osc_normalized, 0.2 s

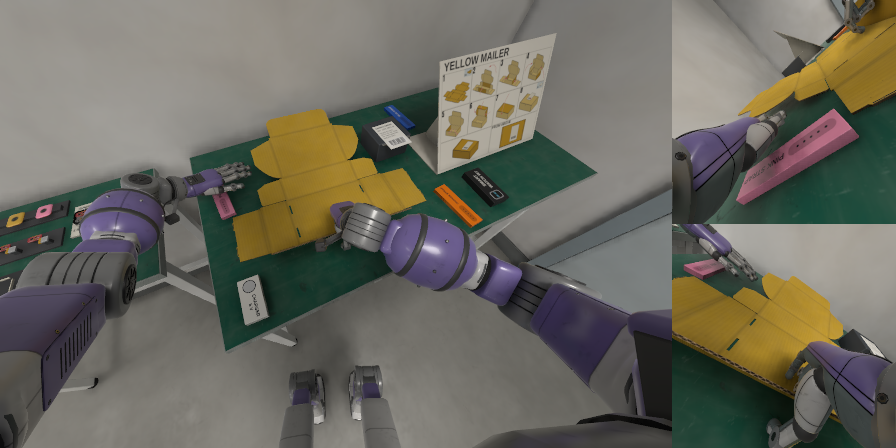R 434 -36 791, 0 1 -100, 98 18 0, 41, tips 15 8 118, 15 84 118, 6 44 74, -10 40 66. L 615 305 757, 31 -16 -94, -57 76 -31, 29, tips 56 -104 74, 26 -143 97, 5 -153 102, -18 -145 97. Base. Head -4 59. Camera 145 -5 1317, 52 -4 -86, -7 -100 0

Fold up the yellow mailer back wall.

[0.000, 0.000, 0.000, 0.000, 0.000, 0.000, 0.05, 0.000, 0.000, 0.000, 0.001, 0.007, 0.003, 0.000, 0.000, 0.000, 0.000, 0.000, 0.000, 0.043, -0.104, -0.030, 0.014, -0.010, 0.015, 0.39, 0.000, 0.000, 0.000, 0.000, 0.000, 0.000, 0.000, 0.000, 0.000, 0.000, 0.000, 0.000, 0.000, 0.000, 0.000, 0.000, 0.000]
